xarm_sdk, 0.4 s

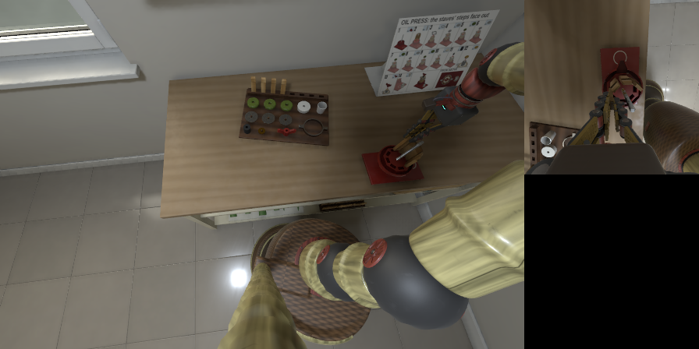R 504 -215 191, 0 0 -100, -94 -34 0, 6. Base. Camera 30 202 779, 35 8 -93, 23 -97 0
arm.set_servo_cartesian([504.4, -214.8, 190.9, 179.9, 0.0, -69.9])
arm.set_gripper_position(37)
base.move(0.0, 0.0, 0.0)

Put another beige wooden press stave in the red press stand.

arm.set_servo_cartesian([505.5, -214.1, 172.3, 179.9, 0.0, -69.9])
arm.set_gripper_position(0)
base.move(0.0, 0.1, 0.0)
